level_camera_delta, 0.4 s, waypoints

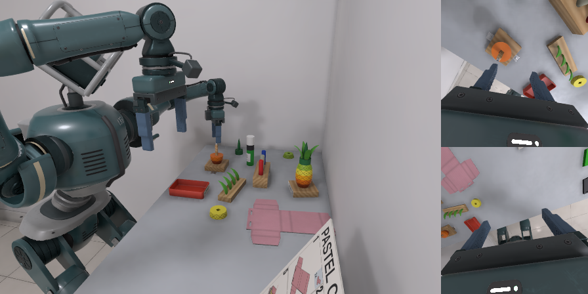R -116 177 549, 0 100 0, -40 0 -91, 110. L -28 378 1119, -2 100 -2, 21 -1 -98, 69. Base. Camera 535, -1 35 94, 100 3 0

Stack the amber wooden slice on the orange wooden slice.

R500500500 L520506353501534485500 B500500500
